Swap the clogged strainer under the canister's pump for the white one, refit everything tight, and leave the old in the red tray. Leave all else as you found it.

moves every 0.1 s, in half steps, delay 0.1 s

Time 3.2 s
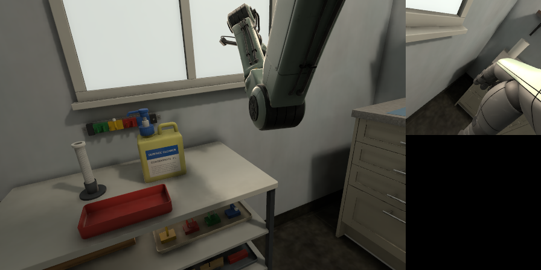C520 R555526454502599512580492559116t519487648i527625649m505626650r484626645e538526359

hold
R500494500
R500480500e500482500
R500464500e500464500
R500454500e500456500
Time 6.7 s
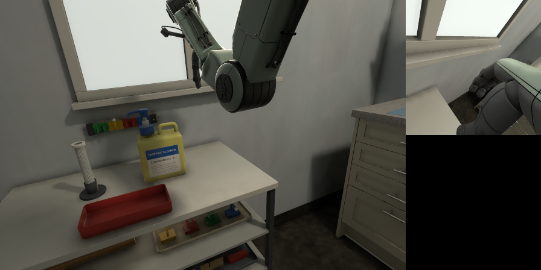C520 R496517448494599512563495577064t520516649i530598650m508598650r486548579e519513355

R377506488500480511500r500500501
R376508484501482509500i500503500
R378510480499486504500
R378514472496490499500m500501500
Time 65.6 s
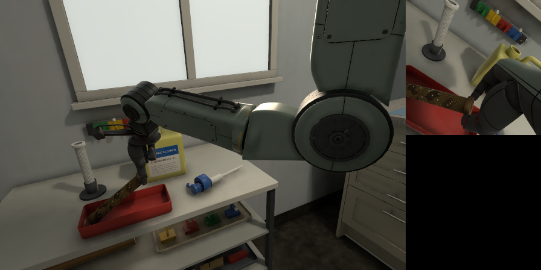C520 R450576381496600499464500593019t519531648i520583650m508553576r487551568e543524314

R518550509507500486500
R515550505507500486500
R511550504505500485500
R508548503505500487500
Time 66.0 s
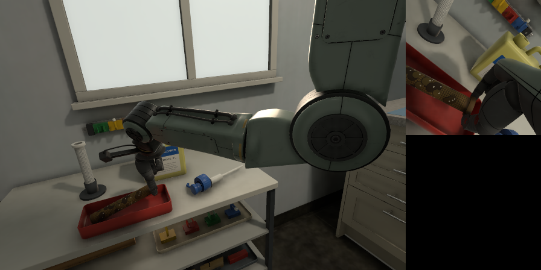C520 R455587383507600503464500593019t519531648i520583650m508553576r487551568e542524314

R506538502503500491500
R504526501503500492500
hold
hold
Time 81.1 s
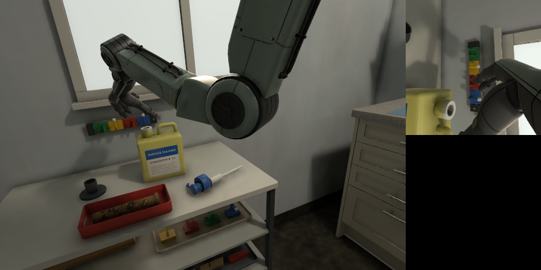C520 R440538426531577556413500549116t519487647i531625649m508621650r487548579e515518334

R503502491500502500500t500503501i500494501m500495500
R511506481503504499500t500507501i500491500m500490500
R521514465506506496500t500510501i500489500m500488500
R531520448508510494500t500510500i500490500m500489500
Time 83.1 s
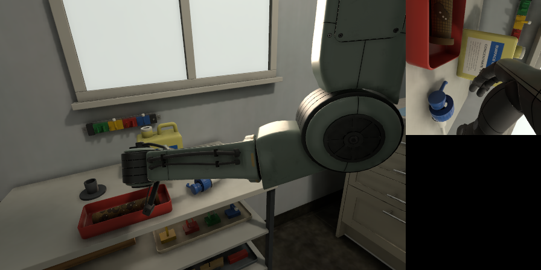C520 R483579393567550555437500578070t519512649i531600650m508601650r487548580e544524313

R503508503
R508520507
R516536514
R521548518
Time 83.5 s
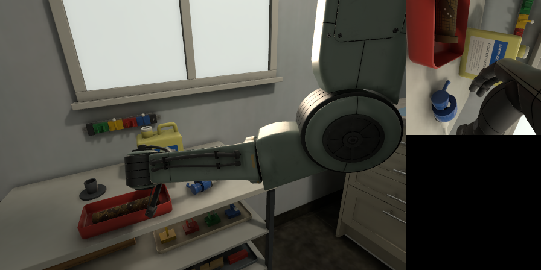C520 R485584394567550554437500578070t519512649i531600650m508601650r487548580e544524314

R525554519500502500500
R523552519
R516538514
R512526508
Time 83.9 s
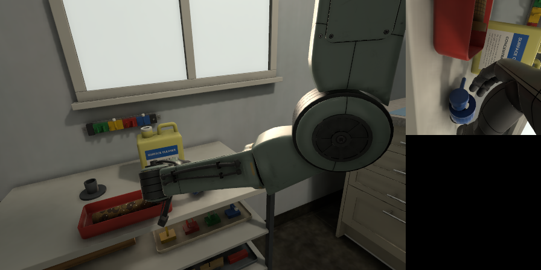C520 R489594398568550554438500578070t519512649i531600650m508601650r487548580e542524314

hold
R502502501
hold
hold
R502502501502492501500t500504500i500496500m500497500
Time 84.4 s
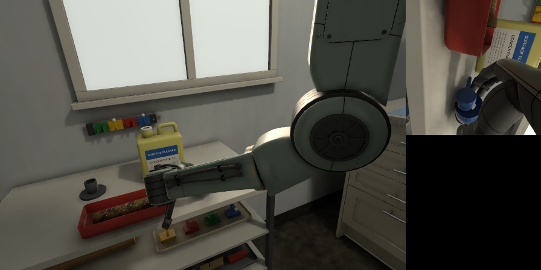C520 R490596399568550554438500578070t519512649i531600650m508601650r487548580e542524314

R503504499502488501500t500505500i500495500m500495500
R503504497500492500500t500505500i500495500m500495500
Rt500504500i500495500m500495500
Rt500504500i500495500m500495500
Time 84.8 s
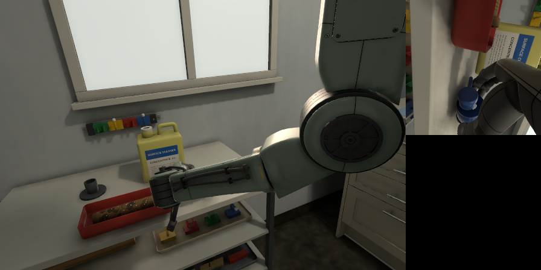C520 R491596399564550558433500575061t519516649i531595650m508597650r487548580e545524313

Rt500504500i500495500m500495500
Rt500504500i500495500m500495500
Rt500504500i500495500m500495500
Rt500499500i500501500m500495500
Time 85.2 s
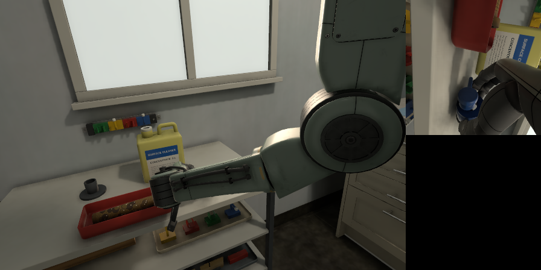C520 R490596399564550558433500574050t520520649i531589650m508589650r487548580e545524313

Ri500501500m500495500
Rt500510499i499495499m500497499r500500499
Rt501521497i499490499m500494498r500500496
R500498500t502528494i499487497m499490496
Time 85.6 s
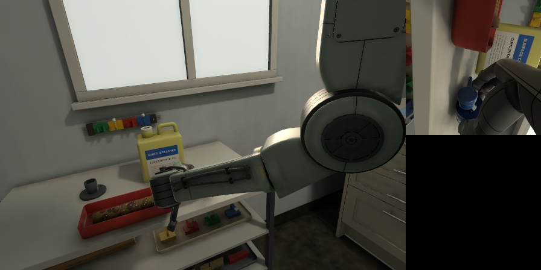C520 R490596399564550558433500574049t520519649i531588650m508587650r487548580e545524313

R500490500r500500496
R500480500t502526494i499485497m499487496r500500497
R500464500r500500497
R500450500r500501497
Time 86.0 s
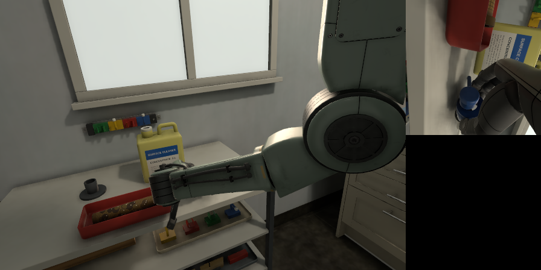C520 R490594399564550558433500574046t520523649i531588650m508587649r487549574e546524313

R500446500
R499448502i498486497r500501497
R489450507497502503500
R476450513493506508500r500501497
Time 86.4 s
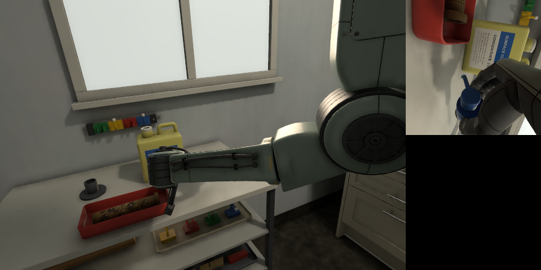C520 R490582399564551558433500574046t520522649i531587650m508587649r487550570e550524311

R462436523492510512500
R453420532488512517500
R448408539484512520500r500501499
R449402543484510522500
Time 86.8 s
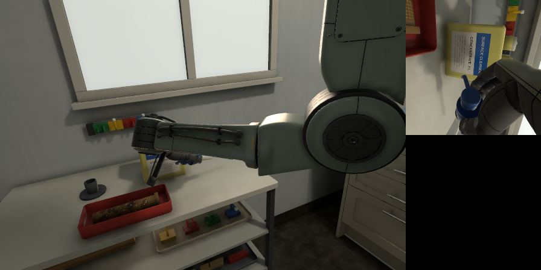C520 R483570403562560550438499578046t520522649i531587650m508587649r487551568e544524313

R450398546484508522500
R453398549484506522500
R455398550483502524500
R458398551482500526500
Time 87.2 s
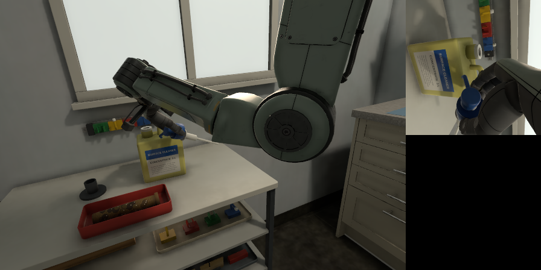C520 R471548413553576537443500582046t520522649i531587650m508587649r487551567e530523322

R463398550482496526500
R465400549482490527500
R466402547479486529500
R469406546477484530500
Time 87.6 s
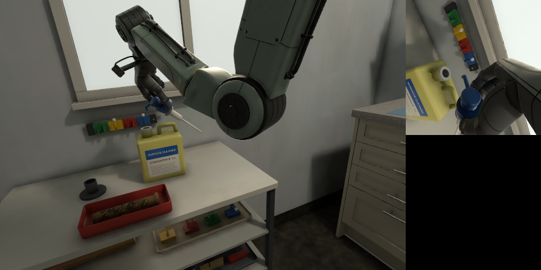C520 R461524424533591526439500579046t520522649i531587650m507587649r487551567e515516342

R472416543475480529500
R474424537472476530500
R476434532468472529500
R478444526467470528500
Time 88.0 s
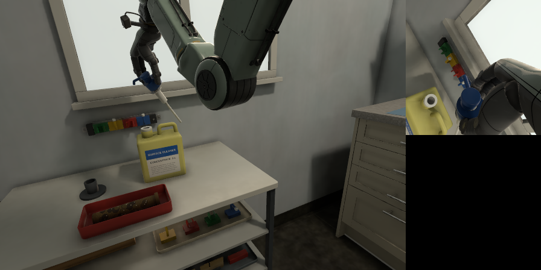C520 R453506433509599510426500568046t520522649i531587650m507587649r487551567e510506362

R476456519463468527500
R476464515461466526500
R475476510458466523500
R475486504458468521500
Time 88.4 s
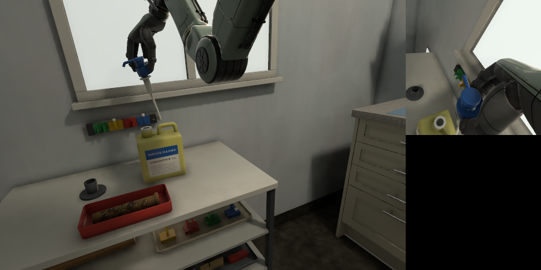C520 R448497435492599486413500550046t520522649i531587650m507587649r487551567e511498375

R475498498462472516500
R480506495471478511500
R486510493480486508500
R491510495488494504500
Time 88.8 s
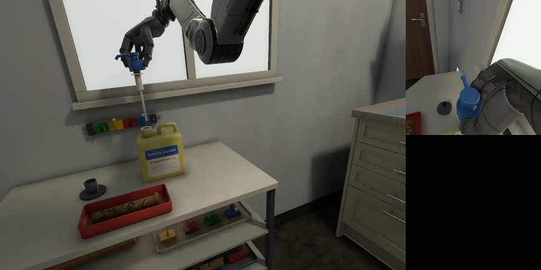C520 R443496434487589456404500528046t520522649i531587650m507587649r487551567e511487386

hold
hold
hold
hold
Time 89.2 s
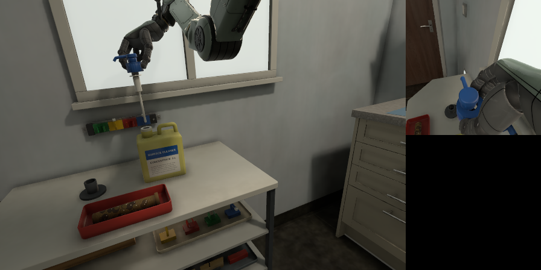C520 R442497434487587452404500527046t520522649i531587650m507587649r487551567e511487386

hold
hold
Rt501526494m501488497
hold
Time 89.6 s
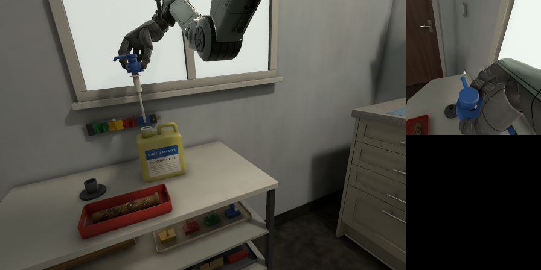C520 R442497434487587453404500527046t520522649i531587650m507587649r487551567e511487386

R503504499499498502500
R506512500
R506520500499500502500
R504526499501500503500
